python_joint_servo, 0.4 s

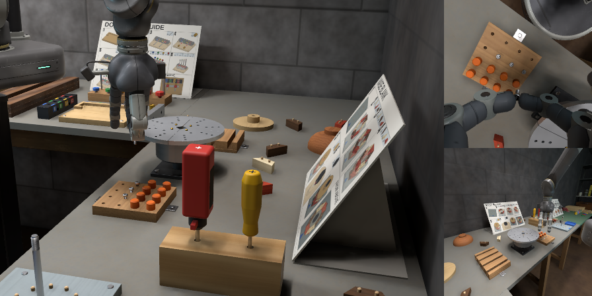R joints 7 24 20 125 -22 39 -133, 475 89 144, -3 2 -100, -82 58 3, 2, tips 0 -15 159, 30 101 174, 0 11 160, -30 101 174. Torso joints 785. Camera 1241 -630 478, -57 76 -33, 80 61 3
arm.servo_j([0.117, 0.424, 0.350, 2.178, -0.385, 0.689, -2.326])
arm.gripper.move(0.002)
arm.move_thumb(0.000, -0.015, 0.159)
arm.move_index(0.030, 0.101, 0.174)
arm.move_middle(0.000, 0.011, 0.160)
arm.move_ring(-0.030, 0.101, 0.174)
torso.move(0.785)

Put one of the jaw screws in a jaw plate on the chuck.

arm.servo_j([-0.074, 0.388, 0.398, 2.191, -0.388, 0.715, -2.098])
arm.gripper.move(0.000)
arm.move_thumb(0.000, -0.008, 0.155)
arm.move_index(0.030, 0.095, 0.176)
arm.move_middle(0.000, 0.002, 0.155)
arm.move_ring(-0.030, 0.096, 0.176)
